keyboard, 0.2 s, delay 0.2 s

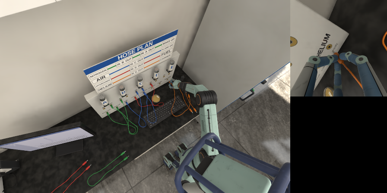R 283 1144 759, -38 69 62, 36 72 -59, 8, tips 0 -10 142, 12 4 144, -13 5 144. Base. Camera 1216, 1 89 46, 100 -1 0

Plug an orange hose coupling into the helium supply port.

> a5 w9 i1 j1 x8 thumb 0 1 -1 index -3 -1 -2 middle 2 -1 -3
